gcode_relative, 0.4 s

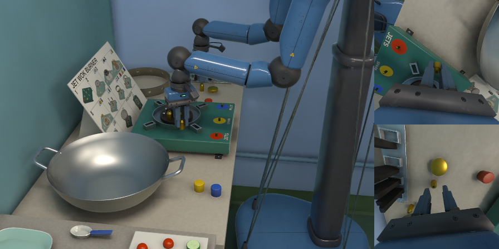R 389 -369 67, 1 1 -100, -21 98 0, 31. L 461 142 130, 0 1 -100, 94 33 0, 18. Base. Camera 409 1467 866, 2 -87 -49, -100 -1 -2

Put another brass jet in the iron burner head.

T1 G91 G1 X-2.6 Y-7.4 Z-10.1
T2 G91 G1 X38.8 Y-83.5 Z20.3 A0.0 B-0.1 C-2.9 S0.0
